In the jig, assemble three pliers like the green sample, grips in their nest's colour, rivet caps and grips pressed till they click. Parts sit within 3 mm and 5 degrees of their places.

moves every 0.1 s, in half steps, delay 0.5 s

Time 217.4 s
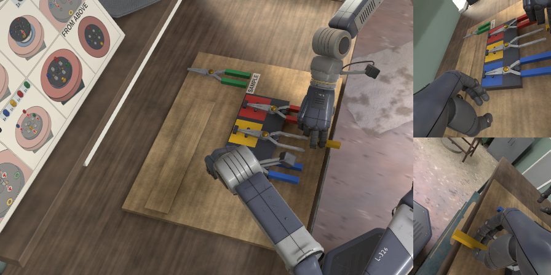C550 R554758461500600500469500405009t515534625i524558626m506558626r490543556l478542551e602688549 L501745421501600500520500402020t515471624i524436625m506435626r490459566l479461560e537699326

R495500503
R495500503
R496498500
hold
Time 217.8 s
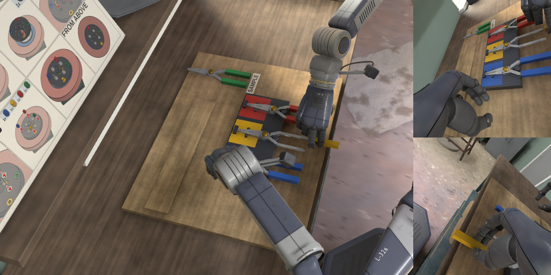C550 R553758462500600500466500406009t515534625i524558626m506558626r490543556l478542551e602688549 L501745422501600500520500402020t515471624i524436625m506435626r490459566l479461560e537699326

hold
R503500501
hold
hold
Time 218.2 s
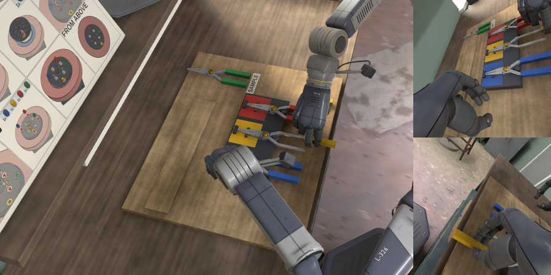C550 R551758462500600500466500406009t515534625i524558626m506558626r490543556l478542551e602689549 L501745422501600500520500402020t515471624i524436625m506435626r490459566l479461560e537699326

hold
hold
R503500501
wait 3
R492500502t503516495m500492496
R480500506
R467498511
